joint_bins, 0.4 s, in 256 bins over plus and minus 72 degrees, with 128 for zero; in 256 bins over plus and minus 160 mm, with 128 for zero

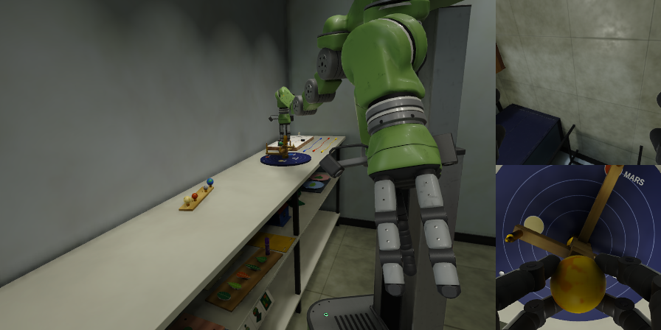R joints 80 55 0 50 131 133 146, 180 -790 125, 0 0 -100, -9 -100 0, 26, tips 18 -21 145, 18 21 146, -18 19 145, -18 -19 145. L joints 60 -7 73 63 122 128 125, 293 673 248, 4 50 -87, -54 -72 -44, 126, tips 18 74 147, 18 -74 147, -18 -74 147, -18 74 147. Torso joints 693. Base. Camera 470 925 437, -3 -97 -25, -100 5 -7

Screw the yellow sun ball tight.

128 128 128 127 128 128 128 59 129 116 132 128 147 135 128 142 132 128 112 134 128 128 128 128 128 128 128 255 128 128 128 128 128 128 128 128 128 128 128 128 128 128 128 128
